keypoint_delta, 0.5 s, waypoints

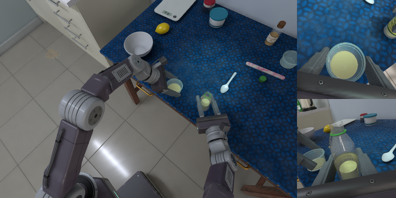R 147 705 309, -9 18 98, 99 -4 10, 42. L 33 741 391, 61 79 6, 11 -1 -99, 76. Camera 774, -11 91 41, 99 12 0

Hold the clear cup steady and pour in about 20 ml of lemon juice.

R502512500501497501492502500 L500500500500500505501500496
